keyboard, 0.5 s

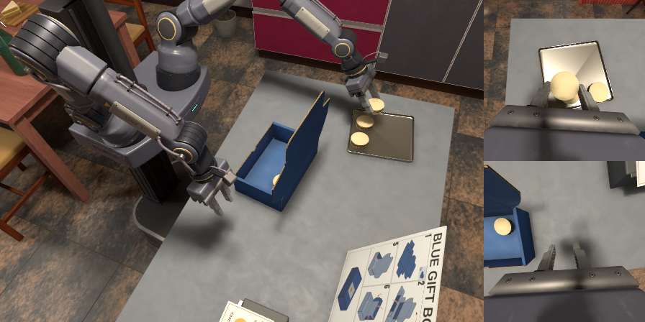R -122 767 448, 21 97 -13, -52 0 -85, 35. L 344 814 822, 47 83 -29, -52 0 -85, 54. Base. Camera 1759, -8 79 60, 100 10 0

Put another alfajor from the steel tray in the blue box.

L> a120 r15 w4 x2
